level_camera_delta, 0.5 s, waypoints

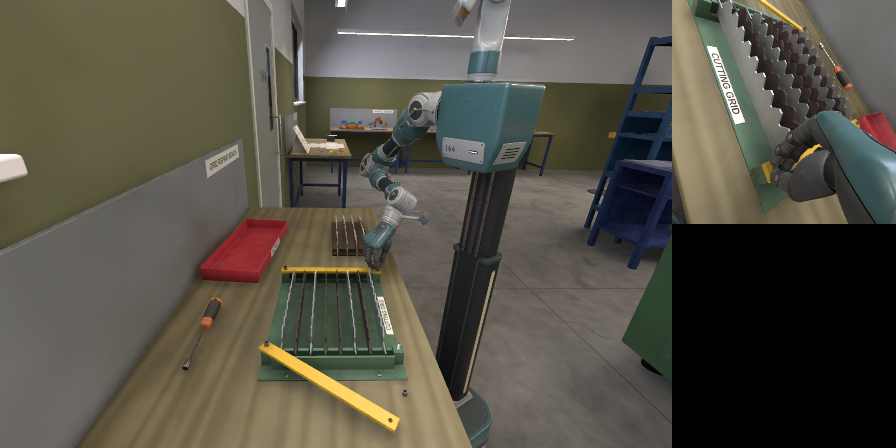R 142 494 864, -2 100 3, -76 0 -65, 1, tips 15 37 124, 24 53 126, 6 53 125, -10 40 66, -21 39 59. Base. Camera 553, 1 38 93, 100 -2 0

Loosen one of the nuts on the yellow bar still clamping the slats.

R500500499501391498499t501515495i499493497m500494497r500500494l501501495 B500500500
